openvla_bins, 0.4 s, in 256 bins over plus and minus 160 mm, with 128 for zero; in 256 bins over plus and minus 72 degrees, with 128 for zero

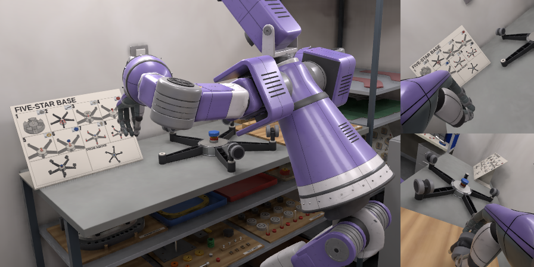R 334 -118 1942, 6 97 23, -92 14 -36, 43, tips 16 17 124, 24 76 125, 6 76 125, -10 43 56. L -193 -6 1286, 4 96 29, 54 22 -81, 0, tips 14 -41 123, 22 -50 125, 4 -50 125, -13 -51 122. Base. Camera 582, -4 -96 -29

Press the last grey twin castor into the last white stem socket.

128 128 128 128 128 128 77 128 128 128 128 128 128 128 128 128 128 128 128 128 128 128 128 128 128 0 128 128 128 128 128 128 128 128 128 128 128 128 140 178 123
